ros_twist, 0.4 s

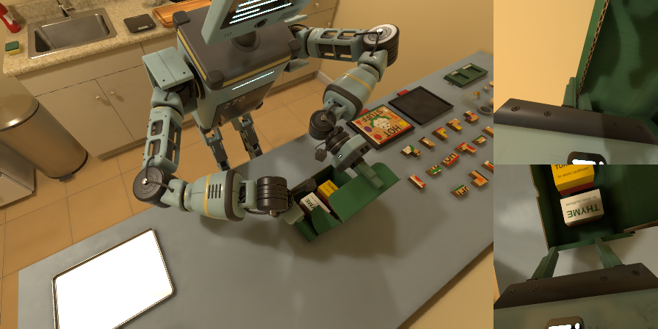R 554 -129 946, 1 44 -90, 100 -1 0, 69. L 660 31 1087, 98 -1 -18, -18 0 -98, 2. Base. Camera 718 -391 1584, -48 31 -82, 56 83 -2

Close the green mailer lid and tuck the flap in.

right_twist: {linear: {x: 0.000, y: 0.000, z: 0.000}, angular: {x: 0.00, y: 0.00, z: 0.00}}
right_gripper: {position: 0.070}
left_twist: {linear: {x: 0.009, y: -0.001, z: -0.007}, angular: {x: -0.02, y: -0.19, z: 0.01}}
left_gripper: {position: 0.001}
cmd_vel: {linear: {x: 0.000, y: 0.000}, angular: {z: 0.000}}
